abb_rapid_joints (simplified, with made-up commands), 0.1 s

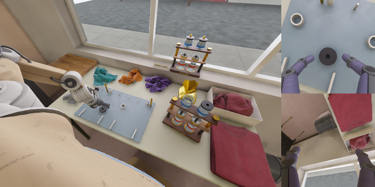R joints -26 133 37 103 -67 16 61, 460 -430 371, 40 -10 -91, 26 97 0, 126, tips 0 -74 146, 0 74 147. L joints 84 88 -123 124 -42 -39 -125, 264 490 47, 29 18 -94, 53 -85 0, 65, tips 0 41 145, 0 -41 146. Torso joints 436. Base. Head 36 48. Camera 90 47 626, 54 39 -74, 59 -81 0
T_ROB_R: MoveAbsJ [-25.6,133.3,37.1,102.6,-67.0,15.9,61.0], v10, fine, tool0;
T_ROB_R: g_MoveTo 126.1;
T_ROB_R: Set_thumb [0.0,-74.4,146.1];
T_ROB_R: Set_index [0.0,73.7,146.7];
T_ROB_L: MoveAbsJ [84.4,87.6,-123.5,124.1,-41.7,-39.4,-125.0], v10, fine, tool0;
T_ROB_L: g_MoveTo 65.1;
T_ROB_L: Set_thumb [0.0,41.0,145.5];
T_ROB_L: Set_index [0.0,-40.7,146.2];
Set_torso [436.3];
Set_base [0.0,0.0,0.0];
Set_head [35.9,48.0];

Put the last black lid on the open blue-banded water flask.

T_ROB_R: Set_index [0.0,73.6,146.8];
T_ROB_L: MoveAbsJ [83.8,87.2,-123.8,123.6,-40.5,-39.5,-125.3], v30, fine, tool0;
T_ROB_L: g_MoveTo 65.5;
T_ROB_L: Set_thumb [0.0,41.2,145.5];
T_ROB_L: Set_index [0.0,-41.0,146.2];
Set_base [0.0,0.1,0.0];
Set_head [35.8,48.0];
